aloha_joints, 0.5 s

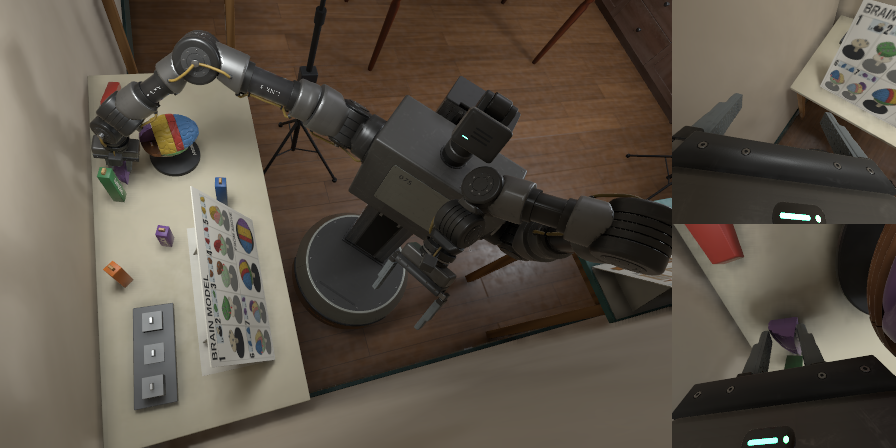R joints -46 117 -6 70 -35 26 62, 408 -777 843, 10 -13 -99, -60 78 -16, 36. L joints 156 5 -99 135 -71 10 13, 413 59 1178, 71 0 -71, -31 -90 -32, 110. Torso joints 665. Base. Camera 713 -112 1955, -43 -4 -90, -51 84 21
[2.725, 0.092, -1.724, 2.351, -1.232, 0.179, 0.230, 1.00, -0.810, 2.035, -0.106, 1.222, -0.612, 0.447, 1.074, 0.33, 0.665, 0.000, 0.000, 0.000]

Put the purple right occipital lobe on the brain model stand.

[2.726, 0.092, -1.723, 2.351, -1.232, 0.179, 0.231, 1.00, -0.739, 2.239, -0.286, 1.099, -0.745, 0.888, 0.802, 0.31, 0.665, 0.000, 0.000, 0.000]
